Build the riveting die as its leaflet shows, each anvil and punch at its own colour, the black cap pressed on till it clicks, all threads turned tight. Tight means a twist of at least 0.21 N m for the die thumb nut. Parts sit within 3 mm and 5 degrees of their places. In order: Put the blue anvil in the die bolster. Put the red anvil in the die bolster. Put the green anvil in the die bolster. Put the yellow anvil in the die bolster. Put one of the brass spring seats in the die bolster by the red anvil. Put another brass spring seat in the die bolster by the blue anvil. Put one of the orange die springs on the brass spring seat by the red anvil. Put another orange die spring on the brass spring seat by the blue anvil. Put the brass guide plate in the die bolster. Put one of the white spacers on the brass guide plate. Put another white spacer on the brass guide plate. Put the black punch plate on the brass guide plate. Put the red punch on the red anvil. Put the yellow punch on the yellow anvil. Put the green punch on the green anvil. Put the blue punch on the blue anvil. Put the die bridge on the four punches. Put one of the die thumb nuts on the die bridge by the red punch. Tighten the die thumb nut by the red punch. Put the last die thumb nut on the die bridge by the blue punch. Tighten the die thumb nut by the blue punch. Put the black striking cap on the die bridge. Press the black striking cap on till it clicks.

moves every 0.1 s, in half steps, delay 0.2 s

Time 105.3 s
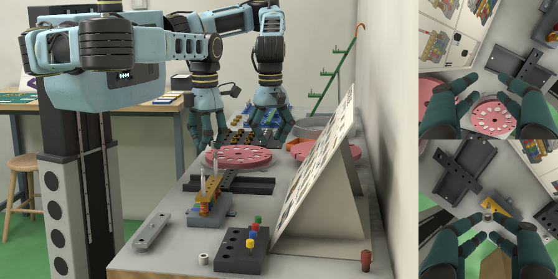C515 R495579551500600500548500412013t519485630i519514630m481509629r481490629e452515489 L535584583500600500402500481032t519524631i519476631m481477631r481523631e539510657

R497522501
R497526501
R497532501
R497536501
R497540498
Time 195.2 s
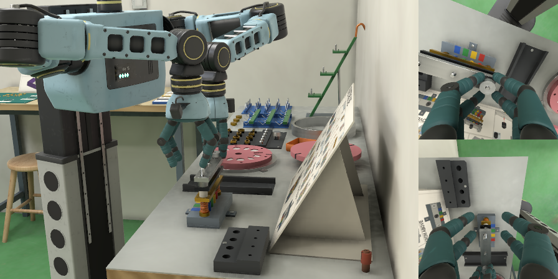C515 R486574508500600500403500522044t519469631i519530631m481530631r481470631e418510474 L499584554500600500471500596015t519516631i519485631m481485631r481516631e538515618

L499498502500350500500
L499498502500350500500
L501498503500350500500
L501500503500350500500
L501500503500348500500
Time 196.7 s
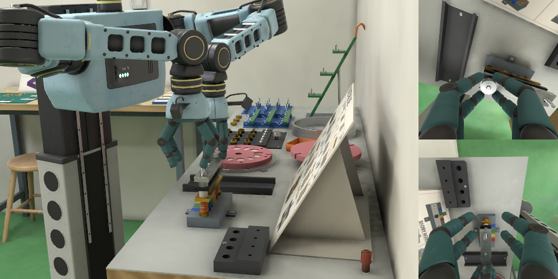C515 R486574508500600500403500522044t519469631i519530631m481530631r481470631e418510474 L499585554500600500530500405013t519515631i519485631m481486631r481515631e537510617

L499500502500350500500
L499500502500350500500e494488494
L499500502500350500500
L499498504500348500500
L499498504500348500500
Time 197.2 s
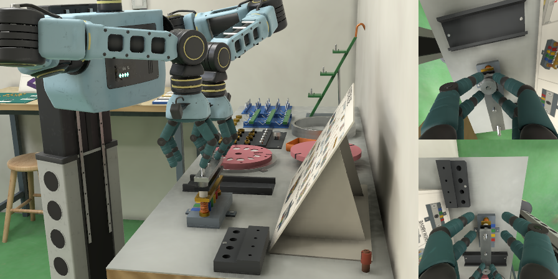C515 R486575508500600500403500522044t519469631i519530631m481530631r481470631e418510474 L499584554500600500598500478013t519515631i519485631m481486631r481515631e536508617

L499498502500356500500
L499500502500396500500
hold
hold
hold
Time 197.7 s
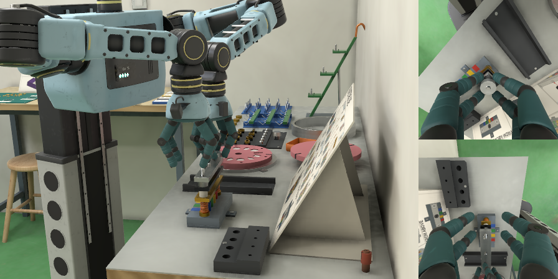C515 R486574508500600500403500522044t519469631i519530631m481530631r481470631e418510474 L499584554500600500576500565013t519515631i519485631m481486631r481515631e536507617

L499498504500498500500
hold
hold
L499500502
Lt500495500i500505500m500505500r500494500
L499500502500502500500
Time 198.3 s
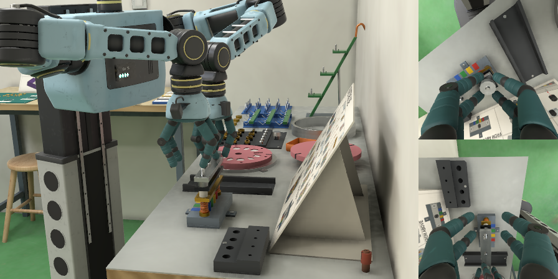C515 R486574508500600500403500522044t519469631i519530631m481530631r481470631e418510474 L499584554500600500572500570013t519515631i519485631m481486631r481515631e536507617

Lt500495500i500505500m500505500r500494500
L499500502500504500500t500495500i500505500m500505500r500494500
L499500502500506500500t500495500i500505500m500501500r500499500
L499500502500508500500t500499500i500503500
L499500502500518500500t500497498i500505497m500506497r500493496
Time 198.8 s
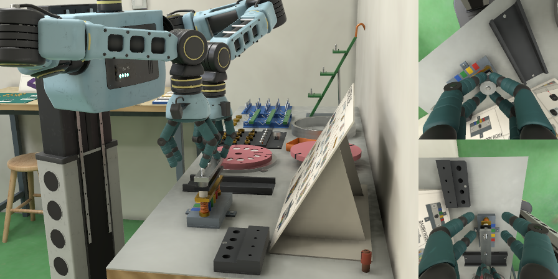C515 R486574508500600500403500522044t519469631i519530631m481530631r481470631e418510474 L499584554500600500573500568001t519508632i519491632m481490632r481509632e536507617

L499500502500536500500t500496497i500508496m500509496r500489495
L499500502500568500500i500507496
L498498503499604502500t500496498m500508497e502502504
L498498503499634502500i500507497m500508497r500492497
L498498503500650500500t500495498i500508496r500491496
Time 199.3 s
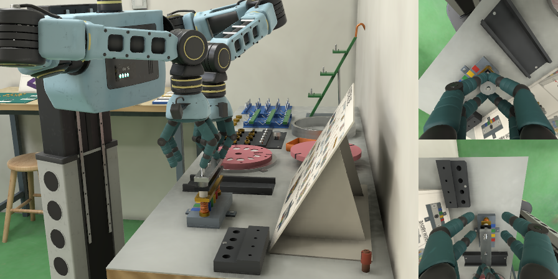C515 R486575508500600500403500522044t519469631i519530631m481530631r481470631e418510474 L499585554500600501591500541000t519506630i519493630m481493630r481506630e536508617

L498498503500656500500i500509496m500509496r500490496
L498498503498658499500
L499498504500658500500
L499498504500658500500
L501498503500658500500
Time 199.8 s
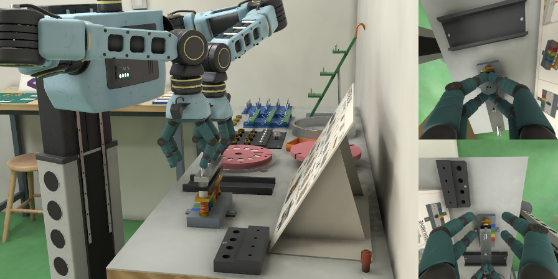C515 R486574508500600500403500522044t519469631i519530631m481530631r481470631e418510474 L499585554500600500580500440000t519506630i519494630m481495630r481505630e537510617

L501498503500658500500e502506501
L501498503500658500500r500492496
L499496502498658499500
L499496502499658502500
L499496502499658502500
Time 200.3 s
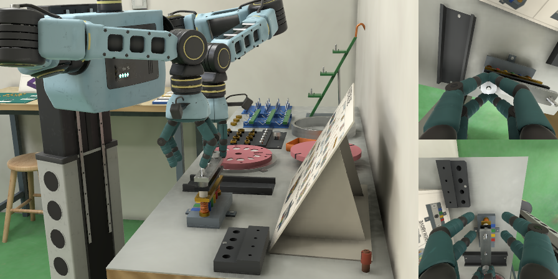C515 R486574508500600500403500522044t519469631i519530631m481530631r481470631e418510474 L499585554500600501483501402000t519506630i519494630m481496629r481504630e537512617

L499498502500658500500t499495498
L499498502500658500500e500500500
L499496502500658500500
L498496503500658500500
L498496503500658500500
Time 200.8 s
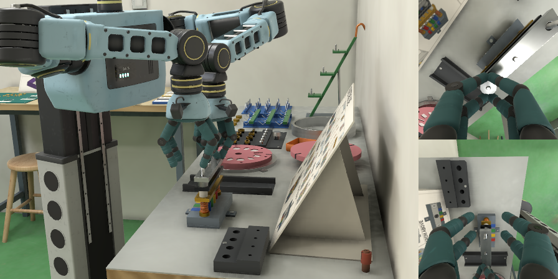C515 R486574508500600500403500522044t519469631i519530631m481530631r481470631e418510474 L499585554500600500404500471000t519505630i519493630m481496629r481503630e537513617

L498498503500658500500
L498496503500658500500
L498496503500658500500
L498496503502658501500
L498496503502658501500e502504501
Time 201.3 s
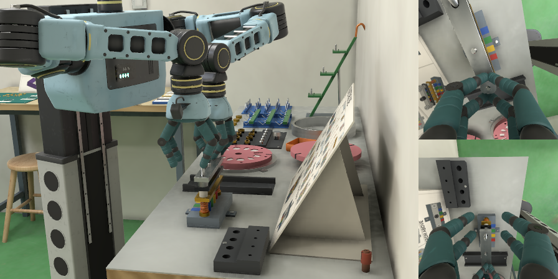C515 R486574508500600500403500522044t519469631i519530631m481530631r481470631e418510474 L499585554501600500431500572000t519505630i519493630m481496629r481503630e538514618

L498496503502658501500
L498496503500658500500
L498496503500632500500
L498496503500586500500
hold
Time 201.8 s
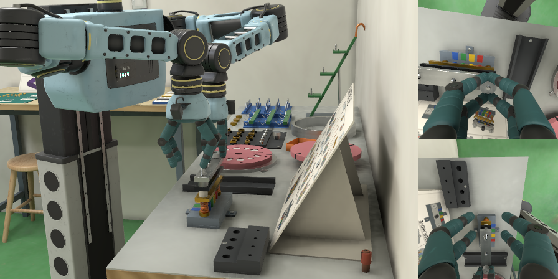C515 R486575508500600500403500522044t519469631i519530631m481530631r481470631e418510474 L499585554500600500530500595000t519505630i519493630m481496629r481503630e538516618

hold
hold
hold
L498496503500490500500
L498496503500474500500t500499499i500505497m500502498r500497498
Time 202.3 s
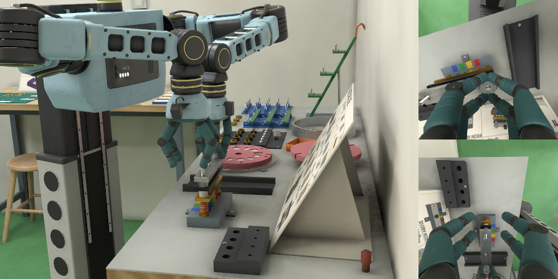C515 R486575508500600500403500522044t519469631i519530631m481530631r481470631e418510474 L499585554500600500547500588000t519505630i519493630m481496629r481503630e538516618

L498496503498436499500t500505500i500498499m500495500r500505500e498490499
L498496503498396499500t500508501i500493501m500491501r500511501
L498496503498368499500t499508501i500492501m500491501r500512501
L498498503500356500500i500491502m500492502r500511502
L499500504500352500500i500495501m500496501r500508501
